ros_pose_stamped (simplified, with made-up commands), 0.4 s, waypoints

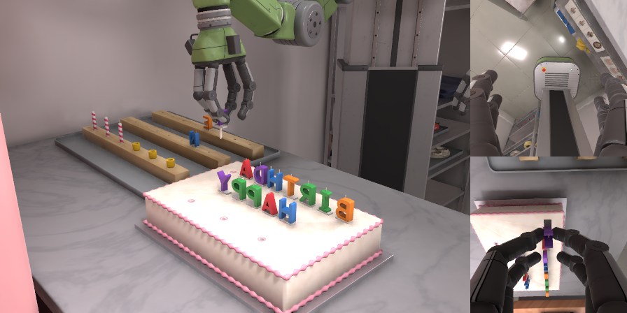R 467 -432 170, 11 12 -99, -69 72 1, 5, tips 18 -11 147, 18 11 147, -18 19 147, -18 -19 147. L 378 87 159, 0 0 -100, 0 -100 0, 126, tips 18 74 147, 18 -74 147, -18 -74 147, -18 74 147. Base. Camera 1308 -376 414, -93 -5 -36, -4 100 -1
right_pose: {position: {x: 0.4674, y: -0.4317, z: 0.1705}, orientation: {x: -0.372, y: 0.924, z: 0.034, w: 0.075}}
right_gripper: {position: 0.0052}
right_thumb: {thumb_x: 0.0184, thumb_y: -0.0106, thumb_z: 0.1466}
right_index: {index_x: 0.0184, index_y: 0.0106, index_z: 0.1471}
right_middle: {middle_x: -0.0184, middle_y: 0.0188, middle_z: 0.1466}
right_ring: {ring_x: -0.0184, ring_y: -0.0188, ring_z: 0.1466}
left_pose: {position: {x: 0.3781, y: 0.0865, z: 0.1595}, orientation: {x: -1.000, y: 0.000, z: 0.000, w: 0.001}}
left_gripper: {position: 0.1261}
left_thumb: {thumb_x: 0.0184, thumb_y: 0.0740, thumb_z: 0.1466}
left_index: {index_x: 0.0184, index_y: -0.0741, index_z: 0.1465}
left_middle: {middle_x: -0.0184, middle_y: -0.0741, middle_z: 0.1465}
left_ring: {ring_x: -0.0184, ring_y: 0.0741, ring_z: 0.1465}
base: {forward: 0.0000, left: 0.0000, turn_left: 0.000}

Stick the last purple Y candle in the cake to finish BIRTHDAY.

right_pose: {position: {x: 0.5064, y: -0.4079, z: 0.1385}, orientation: {x: -0.372, y: 0.924, z: 0.031, w: 0.078}}
right_gripper: {position: 0.0000}
right_thumb: {thumb_x: 0.0184, thumb_y: -0.0026, thumb_z: 0.1432}
right_index: {index_x: 0.0184, index_y: 0.0001, index_z: 0.1430}
right_middle: {middle_x: -0.0184, middle_y: 0.0189, middle_z: 0.1468}
right_ring: {ring_x: -0.0184, ring_y: -0.0189, ring_z: 0.1468}
left_pose: {position: {x: 0.3777, y: 0.0867, z: 0.1595}, orientation: {x: -1.000, y: 0.000, z: 0.000, w: 0.000}}
base: {forward: 0.0002, left: 0.0001, turn_left: 0.001}
